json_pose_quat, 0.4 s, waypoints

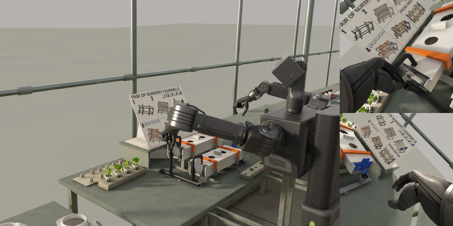R 523 -377 1055, 13 5 -99, 93 34 14, 27, tips 12 19 104, 20 59 106, 6 60 106, -8 34 56, -18 33 50. L 572 157 975, 1 -4 -100, -95 31 -2, 5, tips 12 -30 104, 20 -47 106, 5 -47 104, -9 -36 48, -18 -35 43. Base. Camera -517 1382 1545, 65 -72 -24, -74 -67 2
{"right": {"position": [0.523, -0.377, 1.055], "rotation": [0.037, 0.571, 0.818, 0.057], "gripper": 0.027, "thumb": [0.012, 0.019, 0.104], "index": [0.020, 0.059, 0.106], "middle": [0.006, 0.060, 0.106], "ring": [-0.008, 0.034, 0.056], "little": [-0.018, 0.033, 0.050]}, "left": {"position": [0.572, 0.157, 0.975], "rotation": [0.008, 0.589, -0.808, 0.021], "gripper": 0.005, "thumb": [0.012, -0.030, 0.104], "index": [0.020, -0.047, 0.106], "middle": [0.005, -0.047, 0.104], "ring": [-0.009, -0.036, 0.048], "little": [-0.018, -0.035, 0.043]}, "base": [0.000, 0.000, 0.000]}

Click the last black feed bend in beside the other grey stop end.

{"right": {"position": [0.523, -0.377, 1.056], "gripper": 0.028, "thumb": [0.012, 0.020, 0.104], "middle": [0.006, 0.059, 0.106], "ring": [-0.008, 0.034, 0.055]}, "left": {"position": [0.572, 0.157, 0.970], "gripper": 0.000, "thumb": [0.013, -0.034, 0.103], "index": [0.019, -0.041, 0.104], "middle": [0.005, -0.045, 0.103], "ring": [-0.009, -0.036, 0.047], "little": [-0.018, -0.034, 0.044]}}
